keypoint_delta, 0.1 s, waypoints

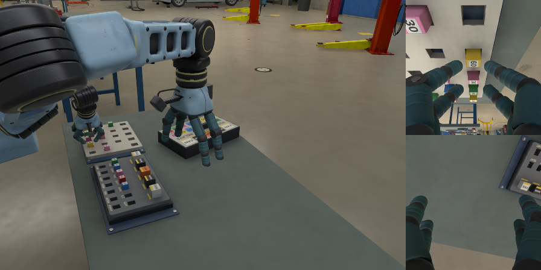R -19 325 589, 0 100 0, -68 0 73, 112, tips 19 -66 131, 19 66 131, -19 66 131, -19 -66 131. L -421 563 1072, -20 89 41, -91 -1 -42, 26, tips 19 21 131, 19 -21 131, -19 -21 131, -19 22 131. Base. Camera 599, 1 46 89, 100 -2 0

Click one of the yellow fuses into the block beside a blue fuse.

R500500500500501499500501499 L500508500504501501495500498t500500500i500500500m500500500r500499500 B500500500
